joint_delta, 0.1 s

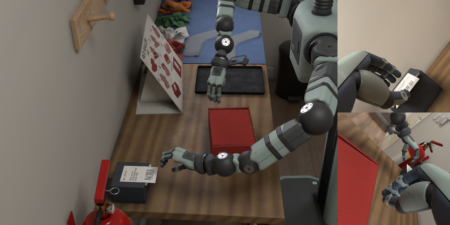R joints 101 18 79 111 35 11 -70, 420 112 167, 6 16 -99, 32 93 17, 0, tips 12 36 104, 19 42 105, 3 41 105, -11 42 102. L joints 86 75 54 82 -28 -16 -89, 586 404 113, 58 -26 -77, -70 32 -64, 24, tips 12 -21 104, 18 -57 105, 3 -58 105, -11 -58 103. Torso joints 714. Base. Camera 508 1550 1105, 5 -82 -57, -100 -3 -5

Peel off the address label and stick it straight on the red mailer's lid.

R501498500501501502502500t501503499i500497499m500499500r500500500 L500502500500498499500499t500501500i500500500m500500500 B502498500
